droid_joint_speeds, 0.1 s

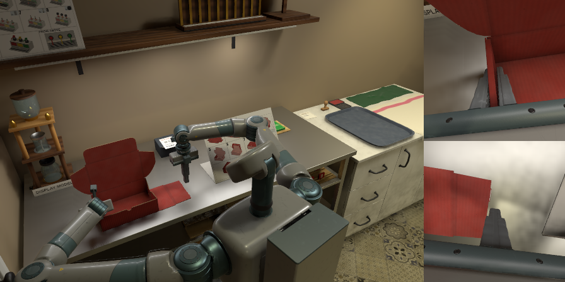R joints 98 24 -93 90 -83 90 -105, 642 -93 907, 0 0 -100, -16 -99 0, 0. L joints 86 61 -94 111 46 -50 58, 740 326 881, 74 -13 -66, -17 -99 0, 12. Torso joints 594. Base. Camera -422 518 1871, 69 -50 -52, -60 -80 -3

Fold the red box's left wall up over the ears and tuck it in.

[0.00, 0.01, 0.00, 0.02, 0.00, 0.00, 0.01, 1.00, -0.01, 0.01, 0.01, 0.02, -0.01, -0.01, 0.00, 0.91, 0.002, 0.000, 0.000, 0.00]
